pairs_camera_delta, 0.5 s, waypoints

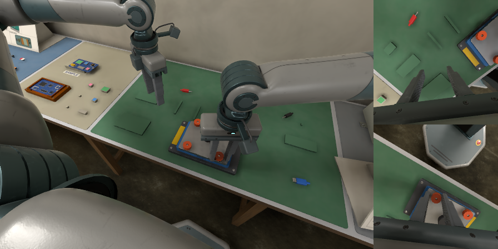R 97 92 510, 0 61 79, -100 -1 0, 33. L -108 -100 597, 0 61 79, 56 65 -51, 60. Base. Camera 514, 0 -61 -79

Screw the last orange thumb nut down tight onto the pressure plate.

R: position x=-1 y=+0 z=+0 rotation rx=-0.2 ry=-36.0 rz=-46.5 | L: position x=+0 y=+0 z=+0 | base forward=+0 left=+0 turn_left=+0.0
